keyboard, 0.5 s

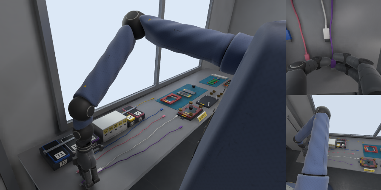R -219 695 549, -4 100 -4, 65 -1 -76, 7, tips 0 -18 158, 15 7 160, -15 16 160. Base. Camera 707, 2 44 90, 100 -4 0

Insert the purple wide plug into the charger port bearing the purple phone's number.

> r17 s1 x7 thumb 0 3 -1 middle 0 -1 0
